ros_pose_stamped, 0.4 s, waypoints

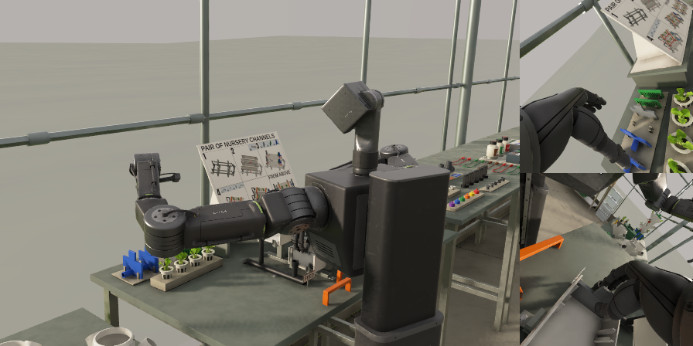R 303 1 919, -2 3 -100, -31 95 3, 20, tips 12 23 105, 20 56 105, 5 56 105, -8 34 55, -18 33 49. L 510 404 1046, 13 -9 -99, -95 29 -15, 81, tips 13 10 103, 18 -89 104, 3 -90 105, -11 -90 102, -24 -88 86. Base. Camera -983 931 1545, 83 -50 -24, -51 -86 2
right_pose: {position: {x: 0.3028, y: 0.0007, z: 0.9193}, orientation: {x: 0.156, y: -0.988, z: -0.015, w: 0.010}}
right_gripper: {position: 0.0196}
right_thumb: {thumb_x: 0.0123, thumb_y: 0.0234, thumb_z: 0.1046}
right_index: {index_x: 0.0200, index_y: 0.0557, index_z: 0.1052}
right_middle: {middle_x: 0.0055, middle_y: 0.0557, middle_z: 0.1050}
right_ring: {ring_x: -0.0085, ring_y: 0.0338, ring_z: 0.0554}
right_little: {little_x: -0.0182, little_y: 0.0331, little_z: 0.0495}
left_pose: {position: {x: 0.5102, y: 0.4038, z: 1.0457}, orientation: {x: -0.593, y: 0.802, z: -0.073, w: 0.024}}
left_gripper: {position: 0.0806}
left_thumb: {thumb_x: 0.0126, thumb_y: 0.0104, thumb_z: 0.1033}
left_index: {index_x: 0.0177, index_y: -0.0891, index_z: 0.1042}
left_middle: {middle_x: 0.0034, middle_y: -0.0896, middle_z: 0.1052}
left_ring: {ring_x: -0.0105, ring_y: -0.0901, ring_z: 0.1021}
left_little: {little_x: -0.0236, little_y: -0.0879, little_z: 0.0857}
base: {forward: 0.0000, left: 0.0000, turn_left: 0.000}

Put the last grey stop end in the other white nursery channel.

right_pose: {position: {x: 0.3029, y: 0.0010, z: 0.9192}, orientation: {x: 0.156, y: -0.988, z: -0.015, w: 0.010}}
right_gripper: {position: 0.0194}
right_thumb: {thumb_x: 0.0124, thumb_y: 0.0235, thumb_z: 0.1046}
right_index: {index_x: 0.0200, index_y: 0.0558, index_z: 0.1052}
right_middle: {middle_x: 0.0055, middle_y: 0.0557, middle_z: 0.1049}
right_ring: {ring_x: -0.0085, ring_y: 0.0339, ring_z: 0.0547}
right_little: {little_x: -0.0180, little_y: 0.0331, little_z: 0.0495}
left_pose: {position: {x: 0.5209, y: 0.3825, z: 1.0551}, orientation: {x: -0.572, y: 0.818, z: -0.056, w: 0.038}}
